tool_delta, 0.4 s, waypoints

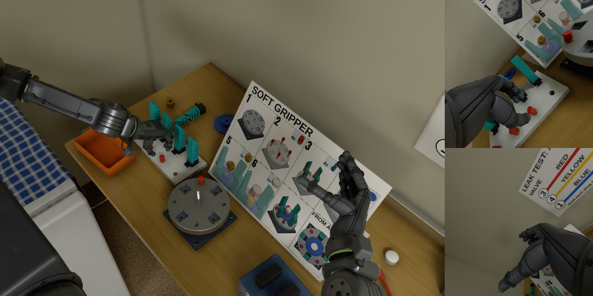R 166 554 400, -55 -17 82, 81 15 57, 81, tips 13 -10 103, 18 89 104, 3 90 105, -11 90 102, -24 88 86. L -170 932 738, 5 100 3, -85 6 -52, 28, tips 13 -19 104, 20 -59 105, 5 -60 105, -8 -34 55, -18 -33 49. Base. Camera 998, 0 78 62, 100 0 0

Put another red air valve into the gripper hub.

R500500500500500500500 L500500535500500501499t500500500m500500500r500500499l500500500 B500500500
